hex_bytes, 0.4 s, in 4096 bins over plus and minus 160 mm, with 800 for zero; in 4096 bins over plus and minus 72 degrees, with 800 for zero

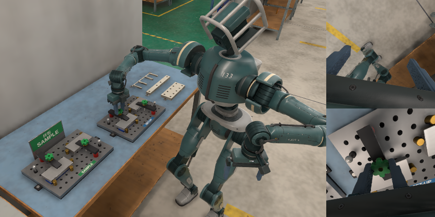R -193 854 1113, 1 100 0, 66 0 75, 32. L 322 746 612, 0 100 0, -100 0 1, 110. Base. Camera 941, 3 60 80, 100 -5 0

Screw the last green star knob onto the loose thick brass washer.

80080180F8017FFC8BFFF800800800800800800000800800800
